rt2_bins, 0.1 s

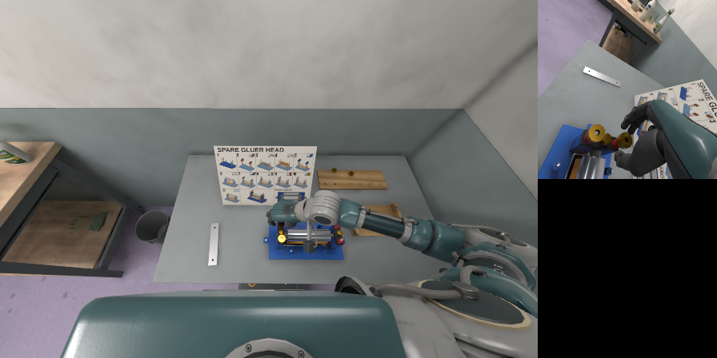R 305 -47 163, 0 -1 -100, 29 96 -1, 34, tips 15 22 124, 24 72 126, 6 71 125, -10 40 66, -21 39 60. Base. Head 0 60. Camera 119 -5 795, 50 0 -86, 0 -100 0

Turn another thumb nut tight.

0 127 128 128 128 128 165 164 128 128 128 128 128 128 128 128 128 128 128 128 128 128 128 128 128 128 128 128
